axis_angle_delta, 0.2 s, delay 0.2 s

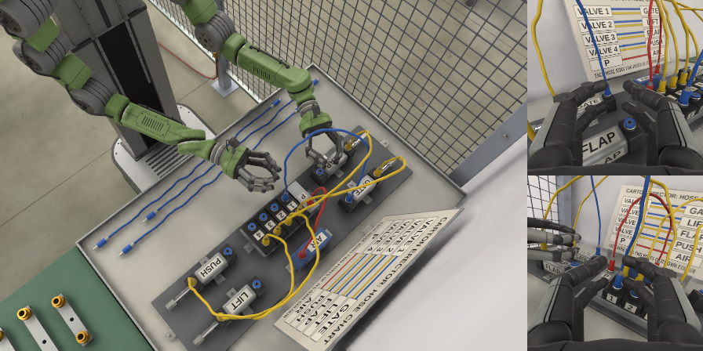R 641 41 120, 92 38 0, 37 -90 23, 20, tips 19 -18 146, 18 18 147, -18 18 147, -18 -19 147. L 708 194 121, 91 -41 -8, -41 -90 -13, 21, tips 18 18 147, 18 -18 147, -18 -18 147, -18 19 147. Base. Camera 948 -294 1159, -29 28 -91, 67 74 1

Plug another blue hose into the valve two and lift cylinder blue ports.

right position: -0.2 -1.2 0.5; rotation: -0.91 0.31 0.29 18.2; gripper: 2.0; thumb: 0.0 0.0 0.0; index: 0.0 0.1 0.0; middle: 0.0 0.1 0.0; ring: 0.0 0.0 0.0
left position: -4.4 0.5 0.4; rotation: 0.77 0.48 -0.43 15.6; gripper: 2.0; thumb: 0.0 0.0 0.0; index: 0.0 0.0 0.0; middle: 0.0 0.0 0.0; ring: 0.0 0.0 0.0
base: 0.0 0.0 0.0
